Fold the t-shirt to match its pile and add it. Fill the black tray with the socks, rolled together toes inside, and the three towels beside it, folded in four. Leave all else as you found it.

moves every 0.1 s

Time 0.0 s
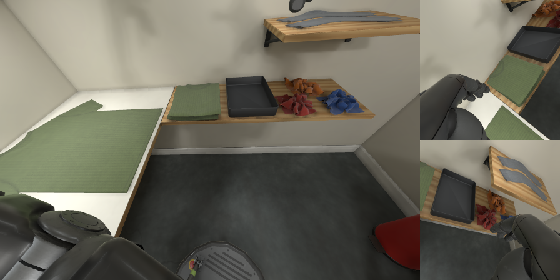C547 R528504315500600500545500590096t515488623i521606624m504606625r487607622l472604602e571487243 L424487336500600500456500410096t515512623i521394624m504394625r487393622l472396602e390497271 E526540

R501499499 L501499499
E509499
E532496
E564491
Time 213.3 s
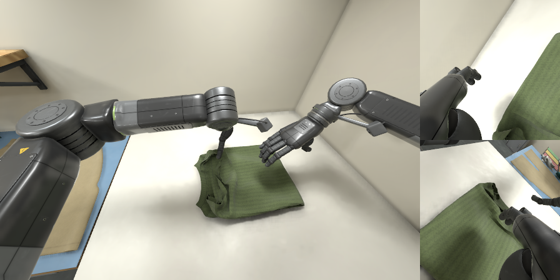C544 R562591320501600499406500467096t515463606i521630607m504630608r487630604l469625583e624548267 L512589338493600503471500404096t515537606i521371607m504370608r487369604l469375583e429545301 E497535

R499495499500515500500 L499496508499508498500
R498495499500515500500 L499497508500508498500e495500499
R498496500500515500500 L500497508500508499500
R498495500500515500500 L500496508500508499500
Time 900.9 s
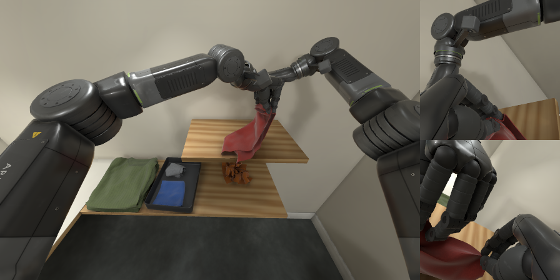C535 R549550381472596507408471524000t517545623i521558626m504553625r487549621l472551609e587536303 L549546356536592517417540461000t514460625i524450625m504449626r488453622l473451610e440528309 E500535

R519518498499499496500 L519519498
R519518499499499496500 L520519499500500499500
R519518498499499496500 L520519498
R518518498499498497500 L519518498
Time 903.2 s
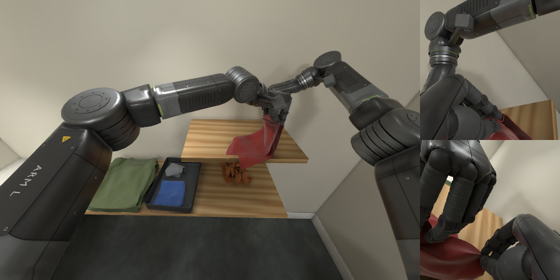C535 R558560382477597507406476523000t517545623i521558626m504553625r487549621l472551609e588539303 L558557356536591519418540460000t514460625i524450625m504449626r488453622l473451610e447531309 E500535

R475480500503504504500 L474480501502499502500
R475480500503503504500 L475480501
R475479500504503504500 L475479501501499502500
R475479500504503504500 L475479501501499502500
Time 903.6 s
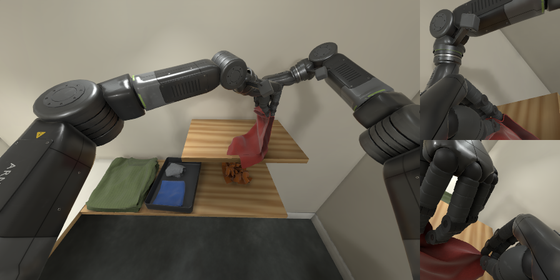C535 R548551383472595513408469526000t517545623i521558626m504553625r487549621l472551609e590537302 L547548358533592521417539460000t514460625i524450625m504449626r488453622l473451610e440528308 E500535

R475479500503503504500 L474479501501499502500
R475479499503502504500 L474479500501499501500
R474479499503502503500 L474479500501499502500
R474479499504503503500 L474479500502499502500e485490494
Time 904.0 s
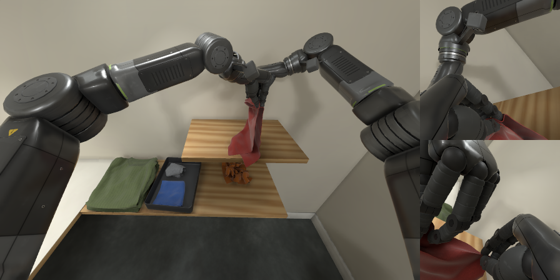C535 R538543384468593518411464528000t517545623i521558626m504553625r487549621l472551609e589535301 L537541359530592523417538459000t514460625i524450625m504449626r488453622l473451610e433525307 E500535

R473479499504503504500 L474479500502499502500
R474480499504502504500 L473481499
R474481499503502504500e492492501 L474481499501499501500
R473483499503503503500 L473483500501499502500
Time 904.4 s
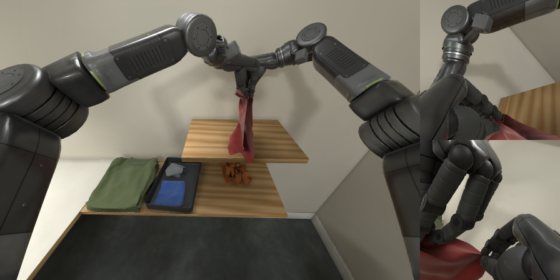C535 R528535384464590523414458529000t517545623i521558626m504553625r487549621l472551609e587533302 L527533359528592526417537459000t514460625i524450625m504449626r488453622l473451610e427522304 E500535

R473484499503503503500 L472483500502498502500
R472485499504503503500 L471484500
R472485499504503503500 L471485499501499501500
R471486499504503503500 L471486499501499502500e485495493
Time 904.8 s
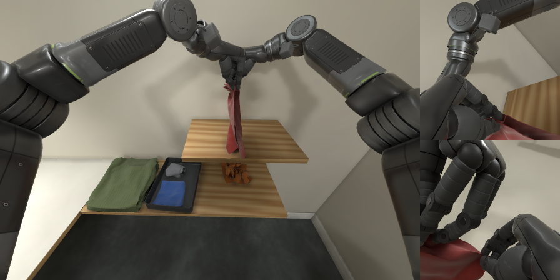C535 R519530385461588528417454530000t517545623i521558626m504553625r487549621l472551609e585530302 L518528360526592528417536458000t514460625i524450625m504449626r488453622l473451610e420520302 E500535

R471487499503503503500 L471486499501499502500e485495492
R470488499503503503500 L471486499501499501500e484497492
R471488499503503503500 L471487499501499501500
R473490498503503502500 L473489499501499501500
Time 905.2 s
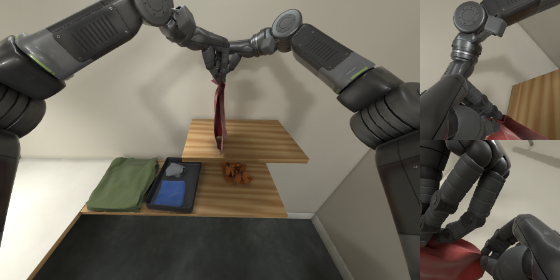C535 R507525385459585533420449532000t517545623i521558626m504553625r487549621l472551609e580528303 L507523360524592529417535457000t514460625i524450625m504449626r488453622l473451610e414519299 E500535

R478492498503502502500 L477491499501499501500
R483494498503502502500e494494500 L483494499501499501500
R488495499e494495500 L489495499
L494497498
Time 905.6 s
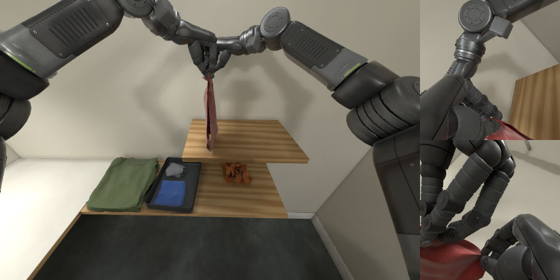C535 R498522386458583537422446532000t517545623i521558626m504553625r487549621l472551609e578526303 L498520361522592531417535457000t514460625i524450625m504449626r488453622l473451610e410519297 E500535

hold
hold
L501499499
hold
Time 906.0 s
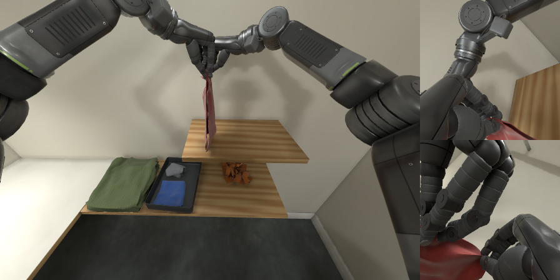C535 R498522386458583538422446532000t517545623i521558626m504553625r487549621l472551609e578526303 L497519360522592531417535457000t514460625i524450625m504449626r488453622l473451610e409519297 E500535

hold
hold
hold
hold
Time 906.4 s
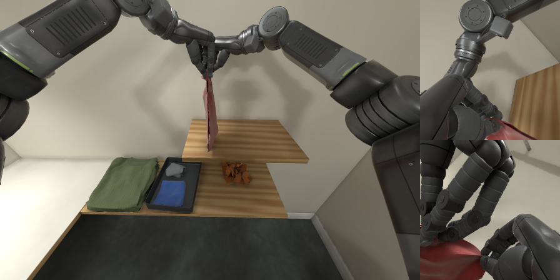C535 R498522386458583538422446532000t517545623i521558626m504553625r487549621l472551609e578526303 L497519361522592531417535457000t514460625i524450625m504449626r488453622l473451610e409519297 E500535

R501499499 L502499498
R502499499
hold
hold
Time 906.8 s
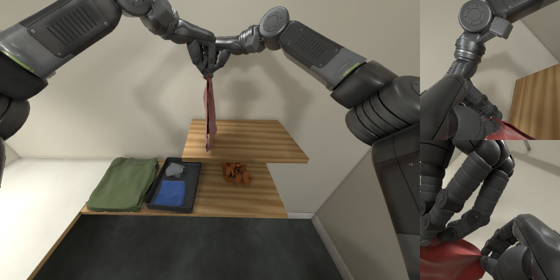C535 R498522386458583538422446532000t517545623i521558626m504553625r487549621l472551609e578526303 L497520360522592531417535457000t514460625i524450625m504449626r488453622l473451610e410519297 E500535

hold
hold
hold
hold
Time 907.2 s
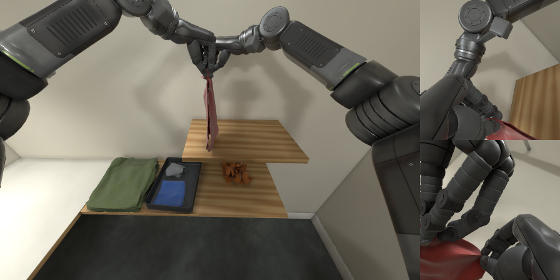C535 R498522386458583538422446532000t517545623i521558626m504553625r487549621l472551609e578526303 L497520360522592531417535457000t514460625i524450625m504449626r488453622l473451610e410519297 E500535

hold
hold
hold
hold
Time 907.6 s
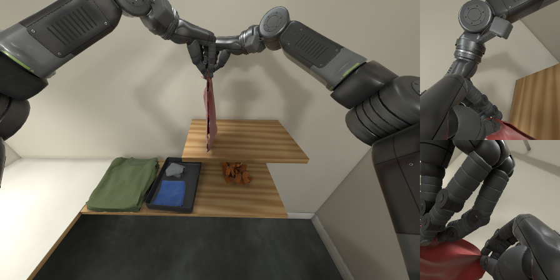C535 R498522386458583538422446532000t517545623i521558626m504553625r487549621l472551609e578526303 L497520360522592531417535457000t514460625i524450625m504449626r488453622l473451610e410519297 E500535

hold
hold
hold
hold
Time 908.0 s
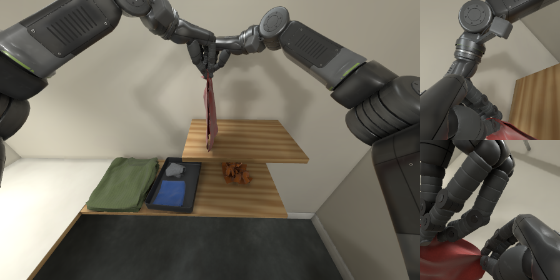C535 R498522386458583538422446532000t517545623i521558626m504553625r487549621l472551609e578526303 L497520360522592531417535457000t514460625i524450625m504449626r488453622l473451610e410519297 E500535

hold
hold
R500498499
R500496499
R500495499
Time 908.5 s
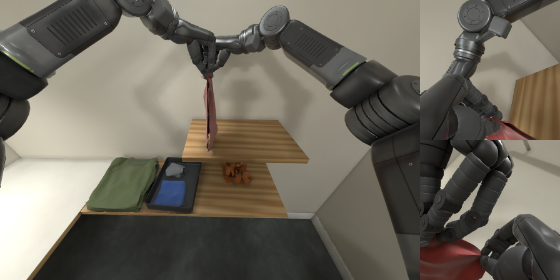C535 R498521386458583537422446532000t517545623i521558626m504553625r487549621l472551609e577526303 L497520360522592531417535457000t514460625i524450625m504449626r488453622l473451610e410519297 E500535

R500494499
R500495499
R500496498
R500497498
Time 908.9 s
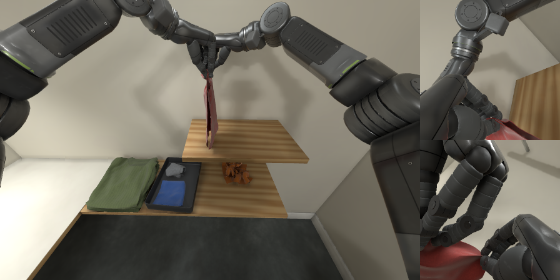C535 R498520386458583537422446532000t517545623i521558626m504553625r487549621l472551609e577525303 L497519360522592531417535457000t514460625i524450626m504449626r488453622l473451610e410519297 E500535

hold
hold
hold
hold
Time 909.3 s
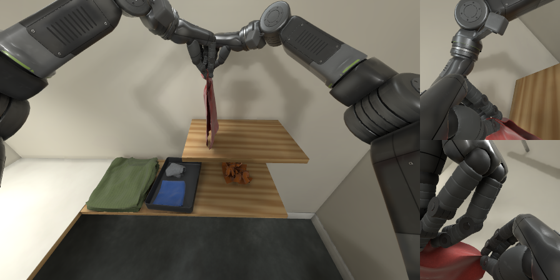C535 R498520386458583538422446532000t517545623i521558626m504553625r487549621l472551609e577525303 L497519360522592531417535457000t514460625i524450626m504449626r488453622l473451610e410519297 E500535

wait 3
R500501500 L500499499
R500503500501500500500 L500498500501500501500
R500505501501501500500 L500498502
R501506502501501500500 L501497503501499501500
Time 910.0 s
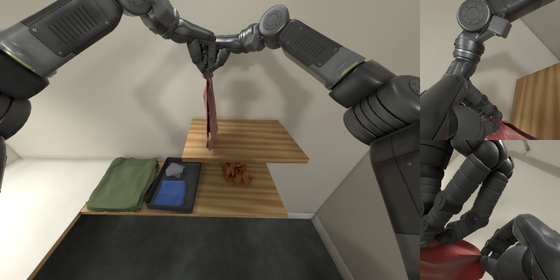C535 R498522387458582539422446532000t517545623i521558626m504553625r487549621l472551609e577526303 L497519361521592532417534457000t514460625i524450625m504449626r488453622l473451610e410519297 E500535

R500506502501501500500 L501497503
R500506501502501500500 L500497502501499501500
R500506500 L499497502
R500505501 L500497502
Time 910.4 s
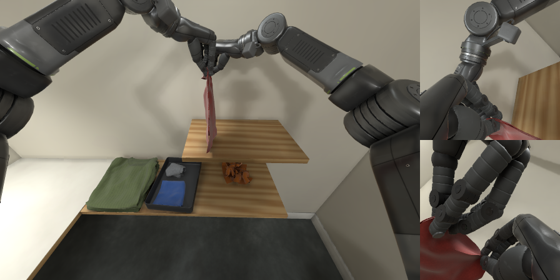C535 R498524388459582540423445532000t517545623i521558626m504553625r487549621l472551609e578527304 L497518363520592533417534456000t514460625i524450625m504449626r488453622l473451610e411518297 E500535

R499504500501500500500 L500497501501500500500
R499502500 L500498500
R500501499
hold
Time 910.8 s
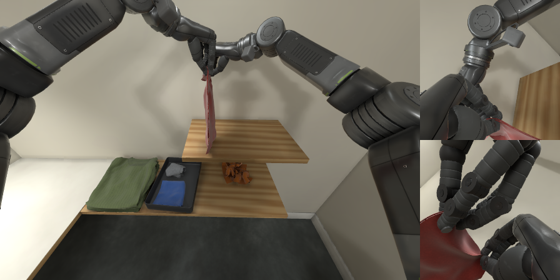C535 R498526388459581541423445532000t517545623i521558626m504553625r487549621l472551609e578528304 L497518364520592534417534456000t514460625i524450625m504449626r488453622l473451610e412518297 E500535

hold
hold
hold
hold
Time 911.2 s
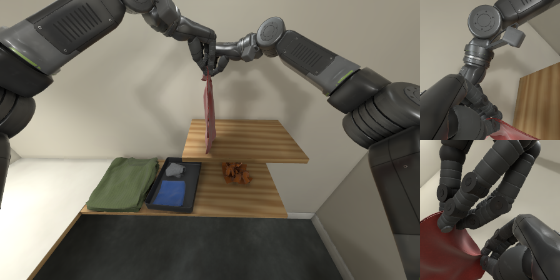C535 R498526388459581541423445532000t517545623i521558626m504553625r487549621l472551609e578528304 L497518364520592534417534457000t514460625i524450625m504449626r488453622l473451610e412518297 E500535

L500499499
hold
hold
hold
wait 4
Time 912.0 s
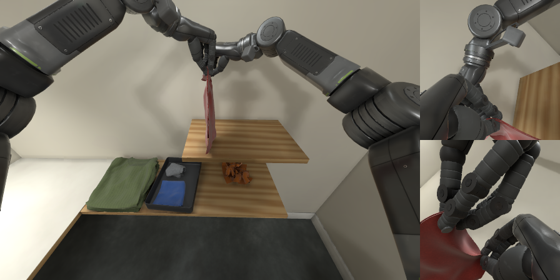C535 R498526388459581541423445532000t517545623i521558626m504553625r487549621l472551609e578528304 L497518364520592534417534457000t514460625i524450625m504449626r488453622l473451610e412518298 E500535

R503501501500501499500 L504502500
R507504503501501499500 L508506502
R513506504501501499500 L514509504
R517508504501501499500 L518510504
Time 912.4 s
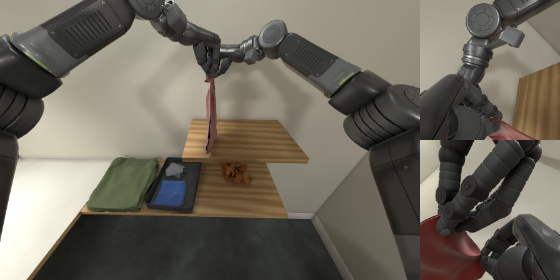C535 R502528390460582542422446532000t517545623i521558626m504553625r487549621l472551609e580529304 L501521365520592534417534457000t514460625i524450625m504449626r488453622l473451610e414519299 E500535

R519508502500500498500 L521510502
R520508500 L522509500501500500500e512499504
R521506499500499498500 L522507499501501499500e513498504
R522506498500499498500 L523506498
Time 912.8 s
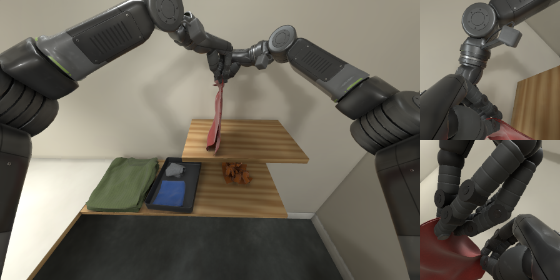C535 R510531391462583542421448532000t517545623i521558626m504553625r487549621l472551609e584532303 L510525366521592534416535457000t514460625i524450625m504449626r488453622l473451610e418519300 E500535

R521506498499499498500e509501497 L522506498
R521507499499499497500 L523507498501501499500
R521507499499500497500 L522508499
R521507498499500497500 L521509498
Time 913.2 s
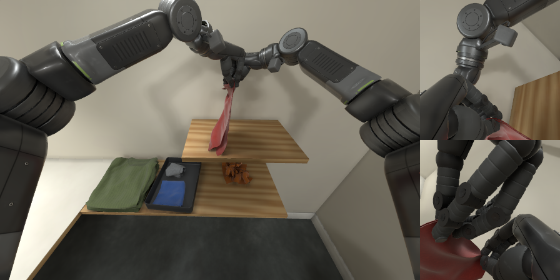C535 R517534391464584541419451532000t517545623i521558626m504553625r487549621l472551609e588533302 L518528366522591534416536458000t514460625i524450625m504449626r488453622l473451610e424519303 E500535

R520508498499499497500 L521508498
R520508498499499497500 L521509498501501499500
R520509498499499498500 L521510498
R520509498499499497500 L520510498
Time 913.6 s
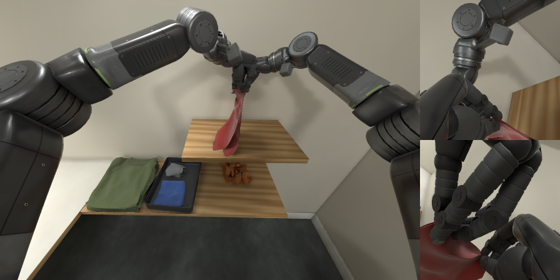C535 R527538390467586539417454531000t517545623i521558626m504553625r487549621l472551609e591535300 L528532366523591535416537459000t514460625i524450625m504449626r488453622l473451610e430521304 E500535

R519510498499499497500 L520510497500501499500
R518510498499499497500 L519510497e513502503
R518511497499499497500 L518512497500500498500e512502502
R517512497499499497500 L518512497
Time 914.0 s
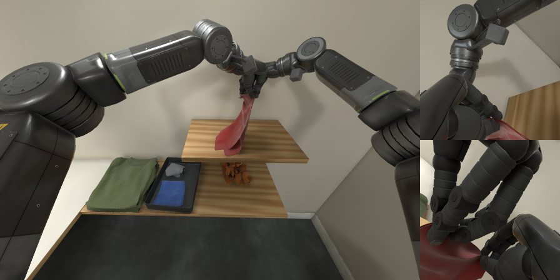C535 R535543390470588537415458531000t517545623i521558626m504553625r487549621l472551609e594537299 L536537365524591534417538460000t514460625i524450625m504449626r488453622l473451610e435521305 E500535

R516512497499499496500 L518513497
R516512498499499496500e504502498 L517513497501500499500
R516513498498499497500e504502498 L517514497501501498500
R516514498498499497500 L517514497
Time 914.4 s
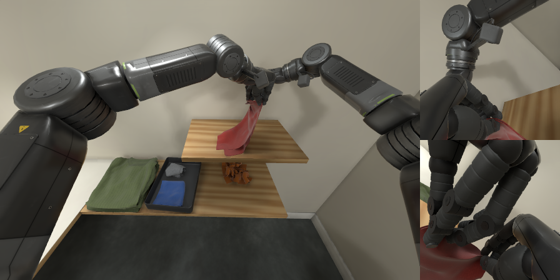C535 R541548390473590535413462530000t517545623i521558626m504553625r487549621l472551609e597538298 L542542365526590535417539460000t514460625i524450625m504449626r488453622l473451610e440523307 E500535

R516514497499499496500 L518514497500500498500
R516514497499499496500 L517514498
R516514497499499497500 L517514497500500499500
R517513498499499497500 L517514497
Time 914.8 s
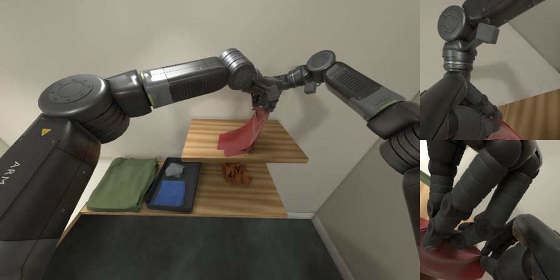C535 R548554389477591533411466530000t517545623i521558626m504553625r487549621l472551609e599541297 L550548364527590535418540460000t514460625i524450625m504449626r488453622l473451610e445526308 E500535

R517513498499499497500 L517514497
R516514498499499497500 L517514498499500499500
R515514497499499497500 L517515497e518506501
R515513497500499497500 L516515497
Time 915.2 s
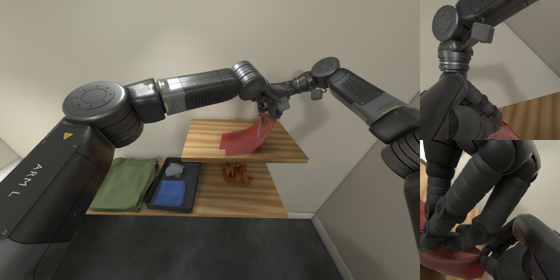C535 R555560389480593532409470529000t517545623i521558626m504553625r487549621l472551609e601543296 L557555364528590533418540460000t514460625i524450625m504449626r488453622l473451610e451529308 E500535

R514512497500499497500 L514512497
R512511497499499497500 L512510497500501500500
R508507498499499498500 L509508498
R505505499 L506505498
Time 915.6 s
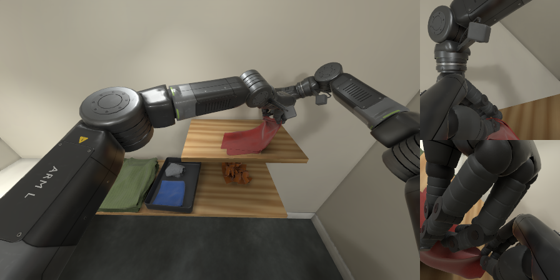C535 R561565388483594531408474528000t517545623i521558626m504553625r487549621l472551609e602545296 L563560363528590533417540461000t514460625i524450625m504449626r488453622l473451610e456531308 E500535

R501502498500499499500 L502502499
R500500498
hold
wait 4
R497498499 L497499498
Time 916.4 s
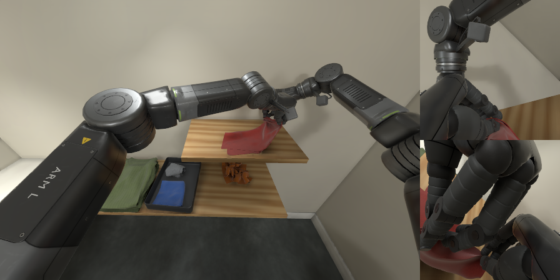C535 R562566388483594530407474527000t517545623i521558626m504553625r487549621l472551609e602545296 L564560363528590533417540461000t514460625i524450625m504449626r488453622l473451610e457532308 E500535

hold
hold
hold
hold
L499498498t502492497
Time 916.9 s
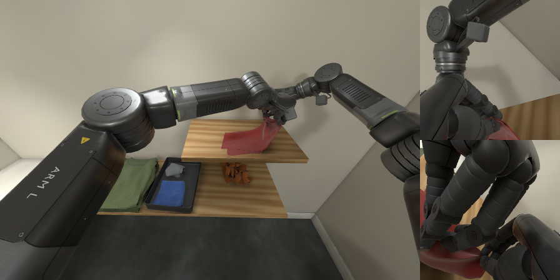C535 R562566388483594530407474527000t517545623i521558626m504553625r487549621l472551609e602545296 L564561363528590533417540461000t514460625i524450625m504449626r488453622l473451610e457531308 E500535

hold
hold
Lt502489496
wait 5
Lt504482493i500496501m500496500
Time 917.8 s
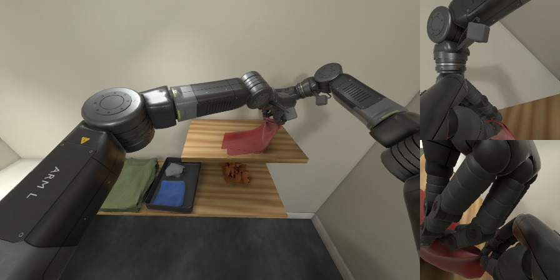C535 R562566388483594530407474527000t517545623i521558626m504553625r487549621l472551609e602545296 L564560363528590533417540461000t513462625i523453625m504451625r488453622l473451610e457531308 E500535

hold
Lt504482493m500496500
Lt505483493i500496501m500497500
Li499496501
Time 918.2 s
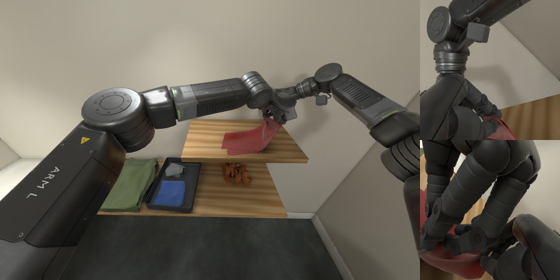C535 R562566388483594530407474527000t517545623i521558626m504553625r487549621l472551609e602545296 L564560363528590533417540461000t513457623i524448626m504445626r488453622l473451610e457531308 E500535

Li499496501
Li499496501
Li499496501
Li499496501
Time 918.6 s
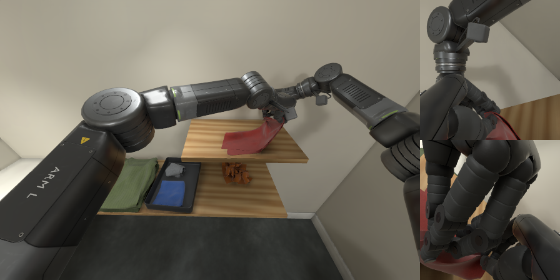C535 R562566388483594530407474527000t517545623i521558626m504553625r487549621l472551609e602545296 L564560363528590533417540461000t515451621i523439628m504442626r488453622l473451610e457531308 E500535

Li499496500
Lt503491496i499496501
Li499496501
Li500496501
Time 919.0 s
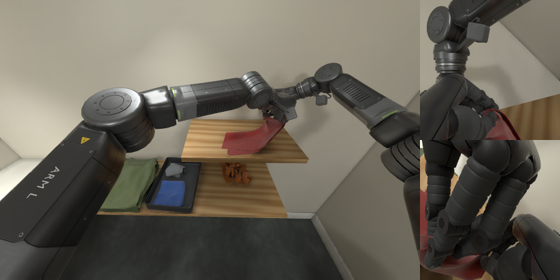C535 R562566388483594530407474527000t517545623i521558626m504553625r487549621l472551609e602545296 L564560363528590533417540461000t517448620i522434629m504442626r488453622l473451610e457531308 E500535

hold
hold
Lt501495497i500503500
Li499504499
R499495498 L499496498t498514505i499522495m500507499
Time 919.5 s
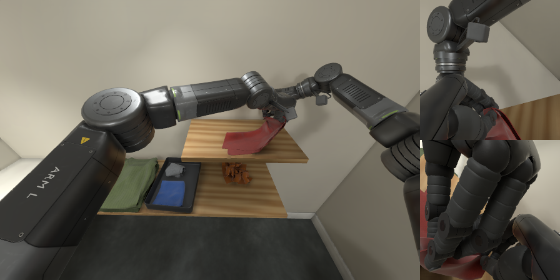C535 R562566388483594530407474527000t517545623i521558626m504553625r487549621l472551609e602545296 L564560363528590533417540461000t517447619i522433629m504442626r488453622l473451610e457531308 E500535

R500490498501501501500 L499490499500500499500t498514505
R501482498502502503500e501493499 L499482499t498513505i499516496m500507499
R502476499502502504500e500491498 L499476499501500498500i498505498m500506499
R503472499502502505500e499490499 L499472498501500498500t500499500i499503499m500501500
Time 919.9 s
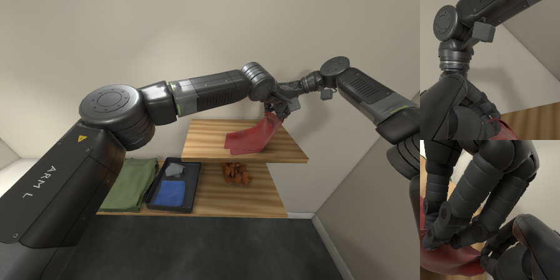C535 R562560388481593533409471529000t517545623i521558626m504553625r487549621l472551609e602543295 L564555363530590533418542461000t514463625i522449626m504450625r488453622l473451610e457530308 E500535

R502472498502502505500 L498471499501500498500t501490497i499506498m500501499
R502472499503503504500 L498472500501500498500t502482494i499511497m500503498
R501472499503503504500 L498472500501500498500t503478491i499513495m501505497
R501471499503503504500 L498471499501500498500
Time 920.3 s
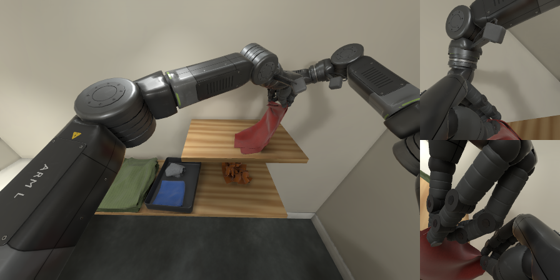C535 R564548389475590537412463531000t517545623i521558626m504553625r487549621l472551609e602539294 L564542364532588534419545461000t514461624i523451625m504450625r488453622l473451610e458527306 E500535

R500472498503503504500 L498471499501499498500t503478492i498512495m501506498e507490494
R500472498504503504500 L499471499501500498500e509490493
R500472498504503505500 L499471499501500498500m500506497
R500472498503503505500 L498471498t503478491i497512495
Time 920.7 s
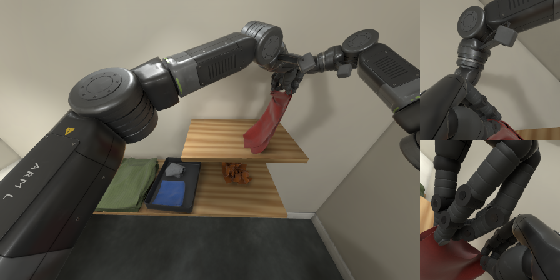C535 R564537389472586542416456532000t517545623i521558626m504553625r487549621l472551609e602537293 L564531364534587535420547462000t514461625i522451625m504450626r488453622l473451610e461523304 E500535

R499471499503503505500 L497471498501500499500
R498473499503503504500 L496473499501500499500i498513495
R497477498503503504500 L496477499
R497482498502502503500e501493497 L496480498500500499500e507490493
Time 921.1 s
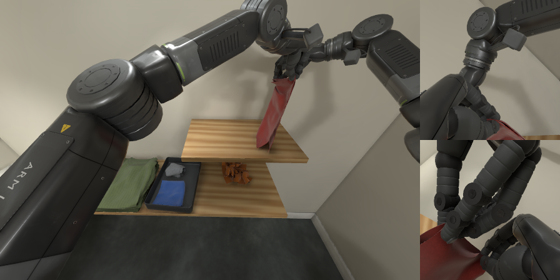C535 R564527389468583546420450534000t517545623i521558626m504553625r487549621l472551609e602534293 L563521364535587536421548462000t513460624i520450626m504450625r488453622l473451610e464520302 E500535

R498486497502501502500 L497485498e505490494
R498490498501501501500 L497490498
R498495498501501501500 L498496498
hold
